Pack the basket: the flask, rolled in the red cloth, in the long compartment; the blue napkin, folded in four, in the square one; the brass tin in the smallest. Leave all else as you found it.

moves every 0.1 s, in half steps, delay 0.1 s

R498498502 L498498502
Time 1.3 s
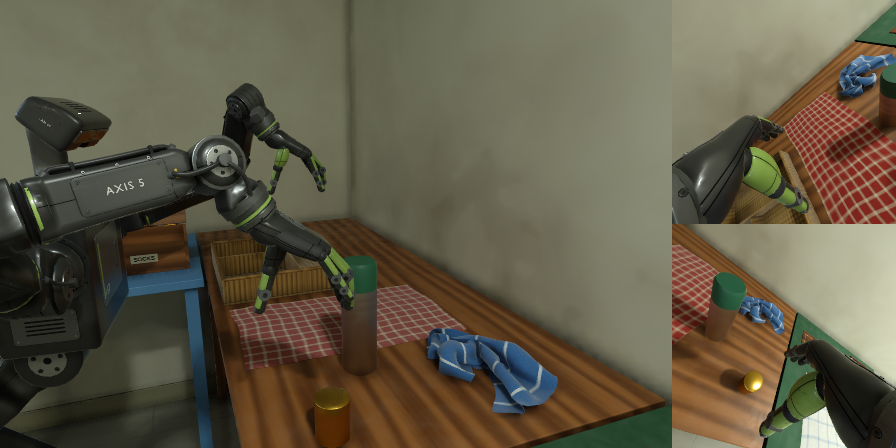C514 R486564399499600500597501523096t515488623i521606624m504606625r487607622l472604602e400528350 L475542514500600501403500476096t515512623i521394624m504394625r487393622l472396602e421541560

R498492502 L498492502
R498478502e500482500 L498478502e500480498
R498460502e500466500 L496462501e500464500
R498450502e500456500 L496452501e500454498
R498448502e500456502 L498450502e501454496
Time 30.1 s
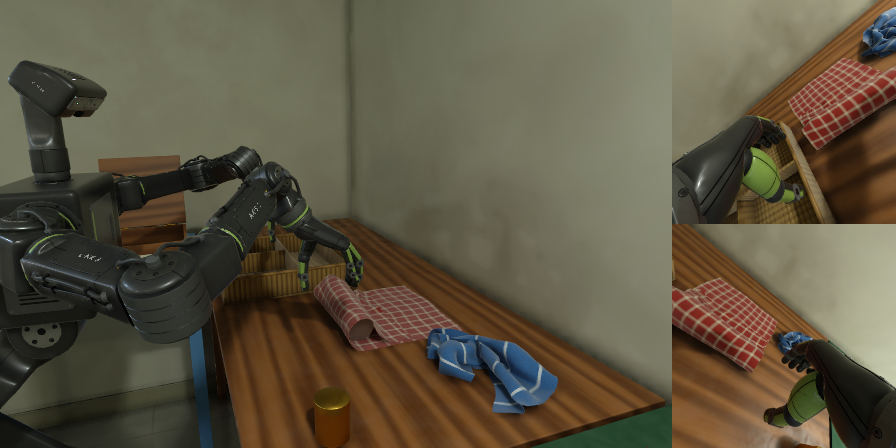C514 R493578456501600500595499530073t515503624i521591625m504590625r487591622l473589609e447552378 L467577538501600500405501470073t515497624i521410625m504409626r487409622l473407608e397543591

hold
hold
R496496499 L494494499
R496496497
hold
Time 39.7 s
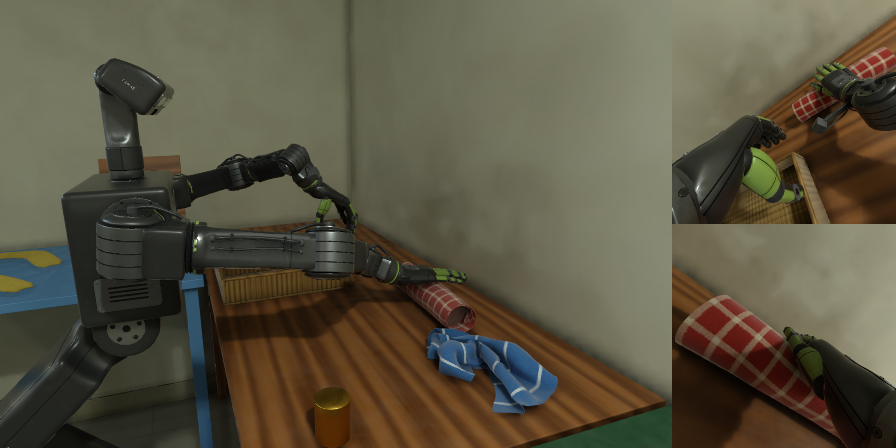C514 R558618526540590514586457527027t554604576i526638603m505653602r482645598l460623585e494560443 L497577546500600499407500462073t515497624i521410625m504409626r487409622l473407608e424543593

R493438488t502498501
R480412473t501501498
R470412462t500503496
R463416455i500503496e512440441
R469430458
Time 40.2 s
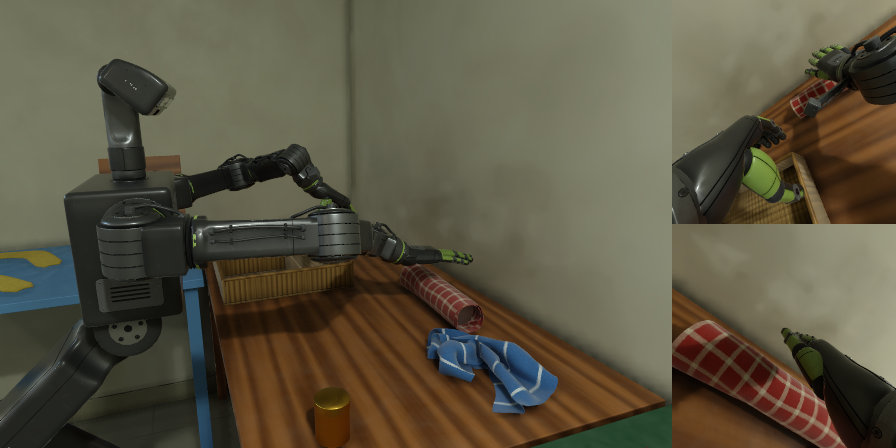C514 R558603522540591513586458527030t556602577i527640601m505653602r482645598l460623585e496549437 L497577546500600499407500462073t515497624i521410625m504409626r487409622l473407608e424543593

R483460476t501500499
hold
Rt499500500
hold
hold
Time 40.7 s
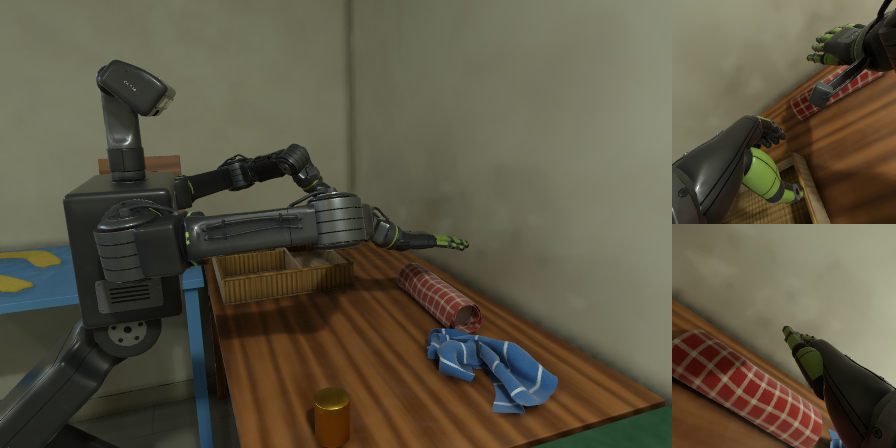C514 R554594517540591512586458528028t556604575i526640601m505653602r482645598l460623585e497542430 L498577547500600499407500462073t515497624i521410625m504409626r487409622l473407608e424543593

hold
R499498496
R501498496
hold
hold
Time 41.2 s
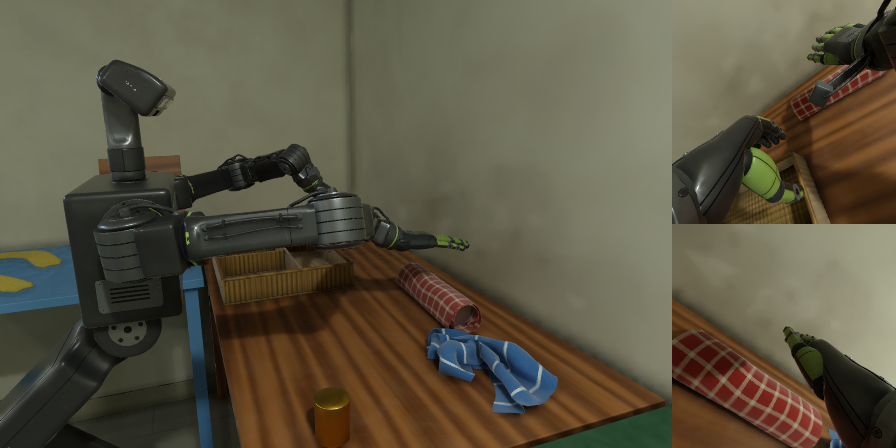C514 R554594516540591512587458528028t555604575i526641601m505653602r482645598l460623585e497542429 L497577546500600499407500462073t515497624i521410625m504409626r487409622l473407608e424543593

hold
Rt502499500
Rt516486508i500496504m500495504r500495505l500499501
Rt523459526i499483515m501482514r502464521l501486511
Rt506430542i498474519m501466520r505416511l509445517
R499498498t465412542i498475515m501464516r507406469l517422491
Rt444424525i499483509m501475509r506439450l515437463
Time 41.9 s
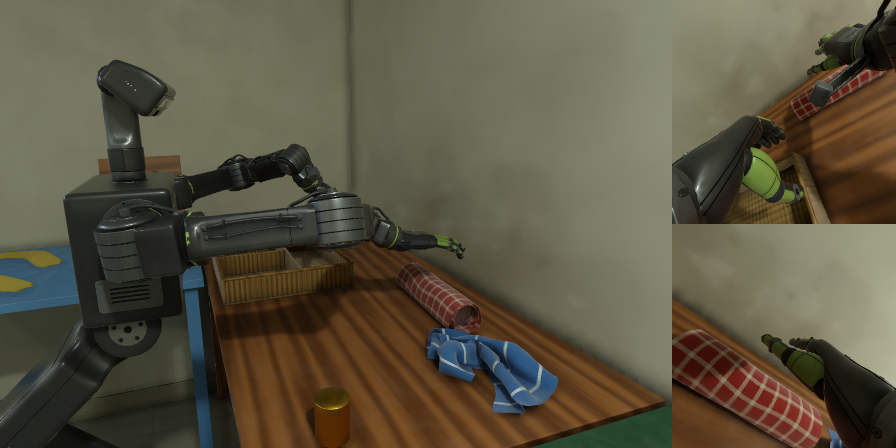C514 R554594516540591512587458528057t574551609i525619618m506626621r486578617l465584604e497542429 L497577546500600499407500462073t515497624i521410625m504409626r487409622l473407608e424543593

Rt455454506m501486503l515475460
Rt479478497i500498501l505498481
Rt488492498r500500494l501500494
R500494482500500502500t493510500i500487501m500490499l500500497 L507498497t500509500i500490500m500491500r500491500l500493497
R499480444498504508500t495511501i500488501m500488499l500500498 L525498498500504500500t500515499i500485499m500485500r500488500l499489495
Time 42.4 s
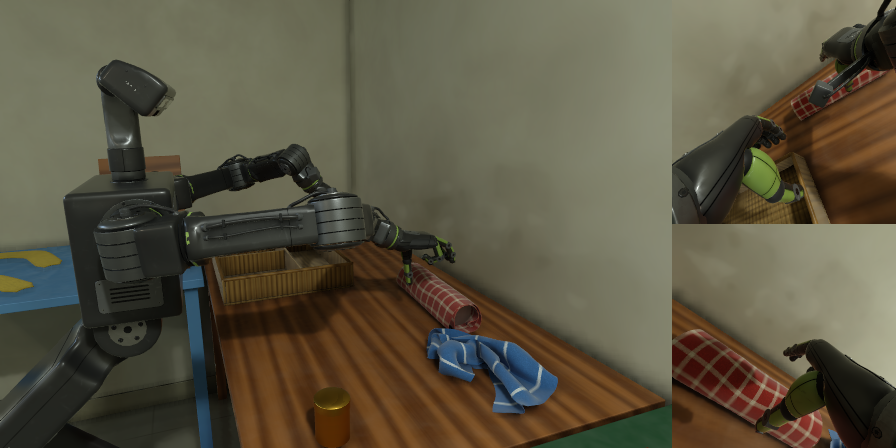C514 R554594516540591512587458528096t520488623i524606624m507606626r490540569l479539562e497542429 L497577546500600499407500462073t515497624i521410625m504409626r487409622l473407608e424543593

R500468410499508514500t499513501i500488500m500489500e499466426 L540500497500506500500l499490495
R501466398498508518500i500489500m500487501 L545500494500506500500r500493500
R499468397496508518500i500495500m500489500 L546500494502506500500
R498472401496508518500t500503498i500495500m500495500 L549500493502506499500r500497500
R500478403496508516500t500499500i500498500m500499500e483478430 L552502489500504498500
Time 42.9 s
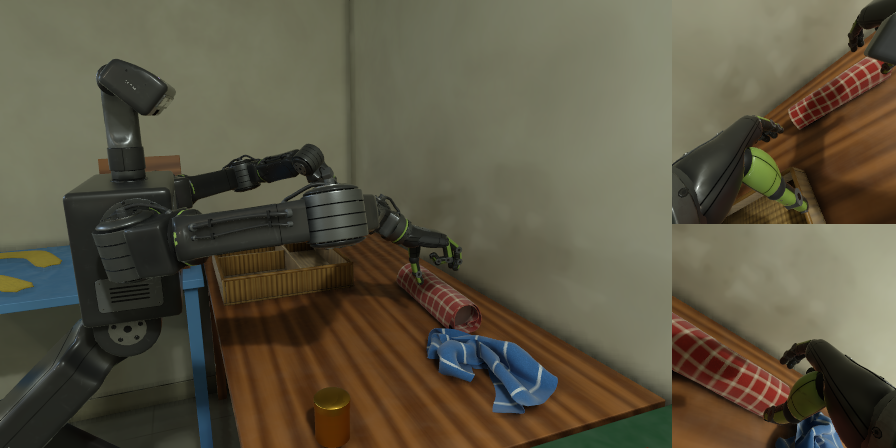C514 R554588495530595508592469523068t515504625i524587625m507586626r490540566l479539560e497536411 L508578546499600500406499467096t515512623i521395624m504394626r487394622l472396602e429544590

R501488408496506516500t500512500i499491500m500493499r500501498l500500499 L560506481500504498500
R500498412496506516500t500504500i500498500m500498500r500501500l501500500 L566510470500504500500
R499510416497506514500r500500501l501500500 L575516460500504500500
R501520418497506514500t500499500 L581518453
R500526420497506512500e480508452 L582520449500504498500
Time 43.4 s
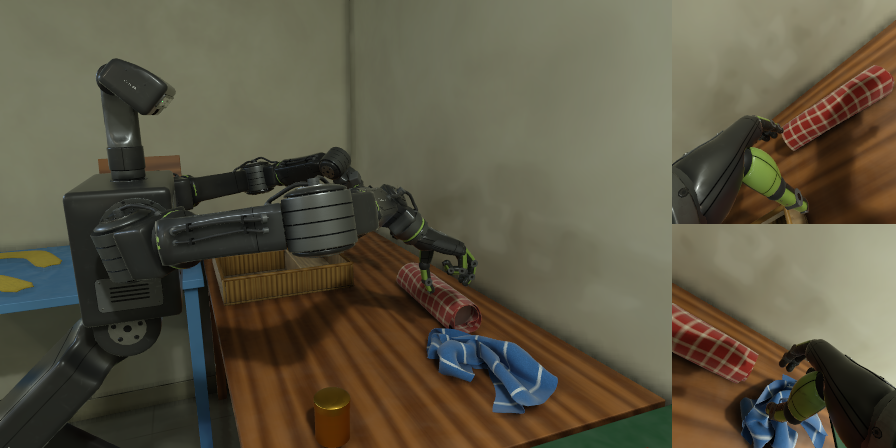C514 R554587468515599503597485517059t515509625i524583625m507583625r490540566l479539560e491534390 L528581539499600500404499471096t515512623i521395624m504394626r487393622l471396602e446545576

R498528421497506512500t500501500e479506456 L582520447
R497526423499506512500 L584520446499502498500
R499526426499506512500 L582520447499502498500
R499524432498506510500 L574518454500502498500
R499520440498506510500 L567516460500502498500
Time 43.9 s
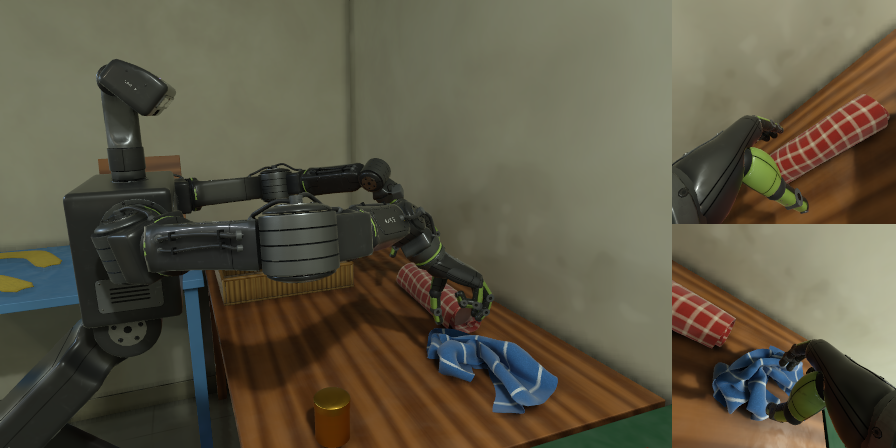C514 R555596446504600501599496512058t515510625i524583625m507583625r490540566l479539560e485537378 L551587525499600500404499474096t515512623i521395624m504394626r487393622l472396602e460547550

R498512463 L543510473
R497502487 L515504489
hold
hold
hold
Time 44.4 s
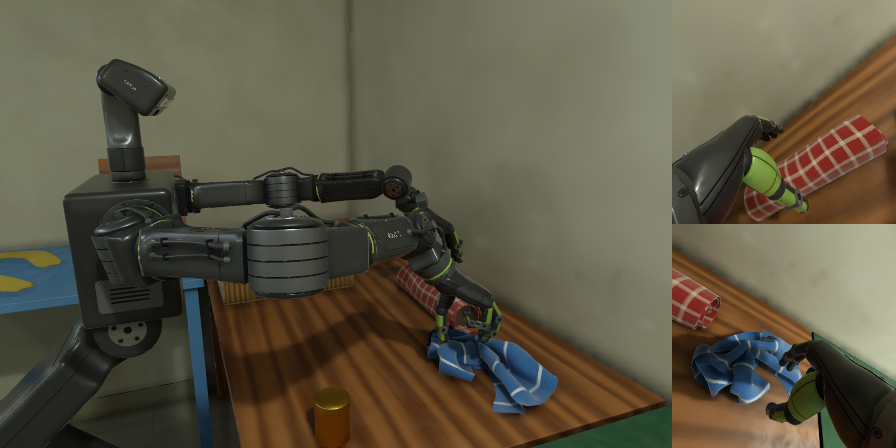C514 R555598439500600500600500510058t515510625i524583625m507583625r490540566l479539560e484538375 L559589521499600500403499474096t515512623i521395624m504394626r487393622l472396602e463547539

hold
hold
R498498500 L498498501
L498498501
hold
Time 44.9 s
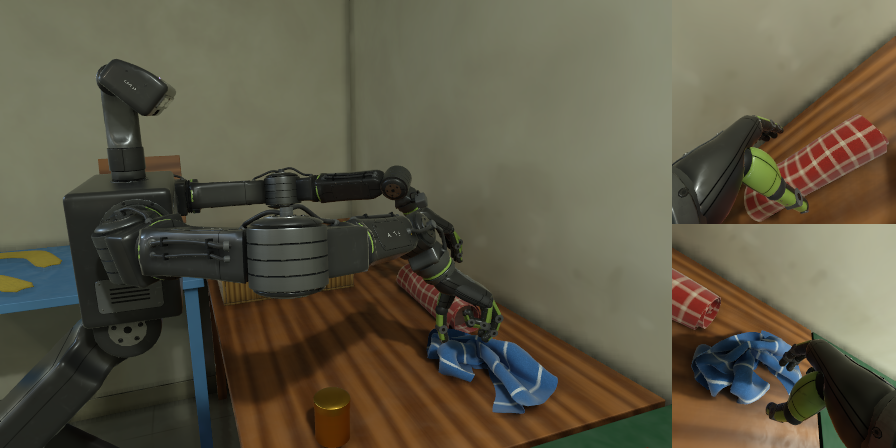C514 R555598439500600500599500510058t515510625i524583625m507583625r490540566l479539560e484538375 L560589521500600500403500474096t515512623i521395624m504394626r487393622l472396602e463547539

hold
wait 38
L496530501
L496562501
L498572501e497532497
L498562501
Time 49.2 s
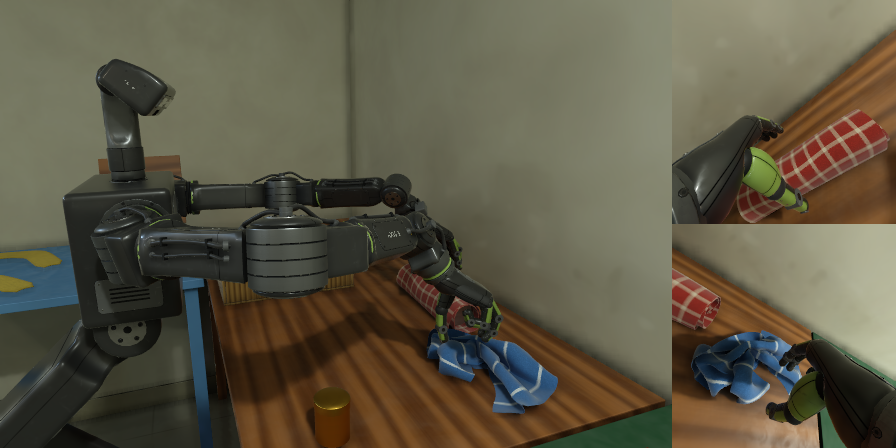C514 R555598439500600500599500510058t515510625i524583625m507583625r490540566l479539560e484538375 L560598520500600500403500475096t515512623i521395624m504394626r487393622l472396602e463552539

L496556501
L496552501
L496550501
L496544501
L498526501
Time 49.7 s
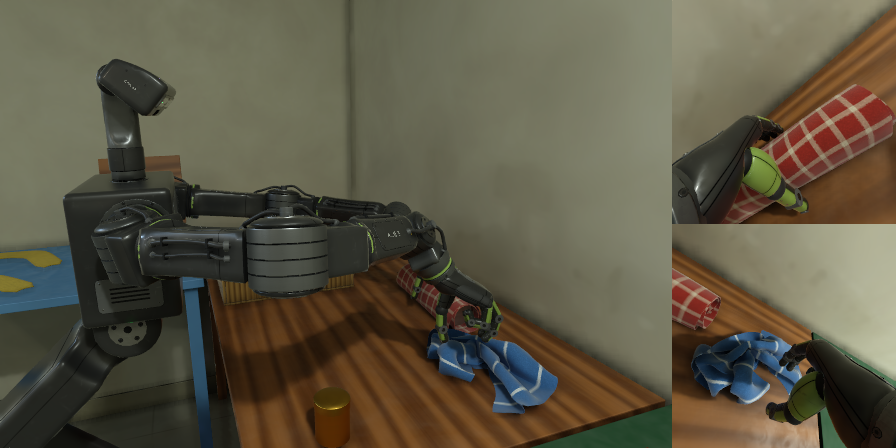C514 R555598439500600500599500510058t515510625i524583625m507583625r490540566l479539560e484538375 L560613521500600500403500475096t515512623i521395624m504394626r487393622l472396602e463558538

hold
hold
hold
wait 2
L497496503
hold
